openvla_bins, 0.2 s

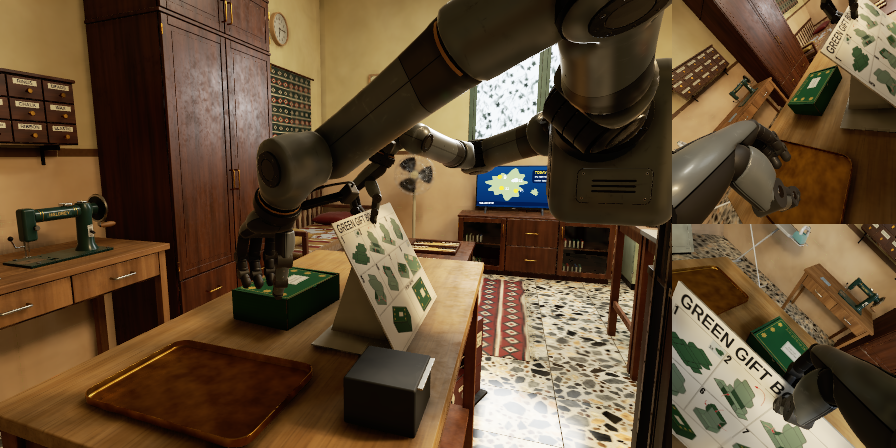R 80 -12 1034, 24 97 9, -93 21 31, 0, tips 17 38 123, 24 53 123, 6 51 124, -13 51 121. L -100 92 664, -4 98 22, 51 21 -84, 35, tips 17 -21 123, 26 -72 124, 6 -73 125, -15 -73 121. Camera 400, -1 -99 -15

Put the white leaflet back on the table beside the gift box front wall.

123 130 131 128 128 128 0 128 128 128 128 128 129 128 127 128 128 127 128 128 128 128 128 128 128 94 128 128 128 128 128 128 128 128 128 128 128 128
